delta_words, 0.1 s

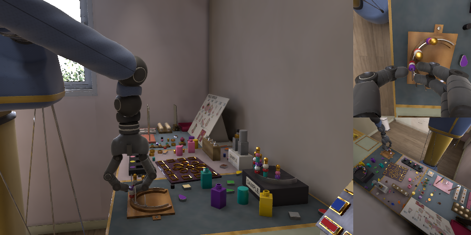R -141 341 782, 0 100 -1, 99 0 14, 14, tips 0 -20 158, 15 17 160, -15 17 160. Camera 393, 0 15 99, 100 1 0

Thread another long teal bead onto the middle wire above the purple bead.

R right 1 up 7 open 1t500499500i500501500m500500500
